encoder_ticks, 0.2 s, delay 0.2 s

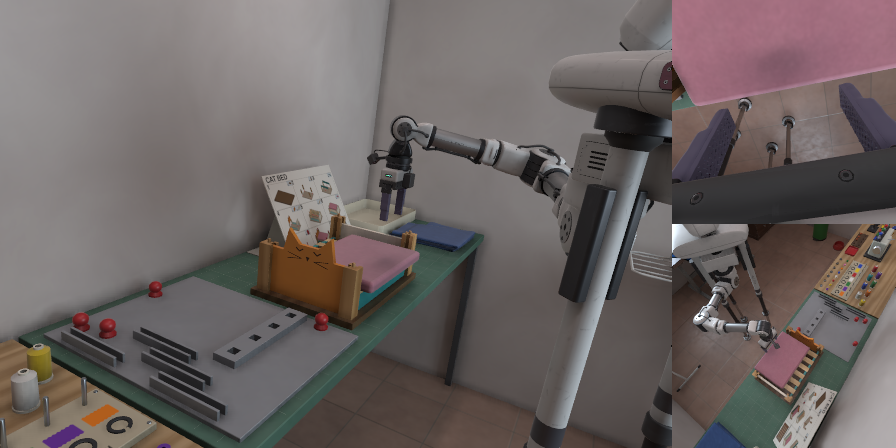R joints 34 98 -80 97 -80 99 27, 735 140 1009, -1 1 -100, 62 -79 -1, 90. Torso joints 633. Base. Camera -351 791 1318, 88 -40 -27, -38 -92 10
2431,3167,1139,3152,1142,3171,2353,90,633,0,0,2048

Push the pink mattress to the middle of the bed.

2452,3151,1128,3185,1131,3156,2362,90,632,0,0,2048
